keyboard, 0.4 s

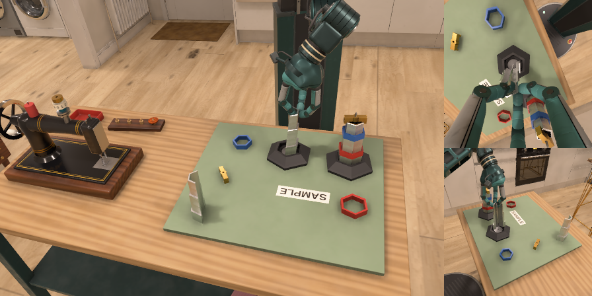R 139 548 781, -5 100 7, 98 3 20, 6, tips 0 -15 153, 8 5 150, -8 5 151. Base. Camera 713, -7 64 77, 99 11 0

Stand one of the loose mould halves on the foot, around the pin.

> x6 thumb 0 5 -1 index -3 -1 -2 middle 5 -3 -3
